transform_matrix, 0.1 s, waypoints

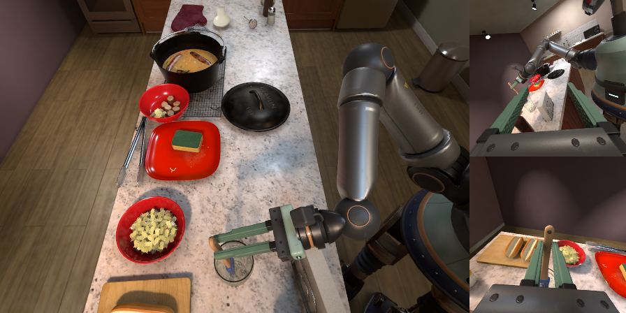R 513 -456 1193, 73 -61 -31, -64 -76 0, 17. L 392 47 1260, -41 -91 -7, -84 40 -36, 80. Camera 581 -348 1655, -40 -40 -83, -69 72 -2
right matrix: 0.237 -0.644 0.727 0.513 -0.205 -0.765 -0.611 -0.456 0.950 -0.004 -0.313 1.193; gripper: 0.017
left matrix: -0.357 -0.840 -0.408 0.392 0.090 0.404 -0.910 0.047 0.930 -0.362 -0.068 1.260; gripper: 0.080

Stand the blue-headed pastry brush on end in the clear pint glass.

right matrix: 0.245 -0.640 0.728 0.515 -0.209 -0.768 -0.605 -0.455 0.947 -0.004 -0.322 1.129; gripper: 0.001
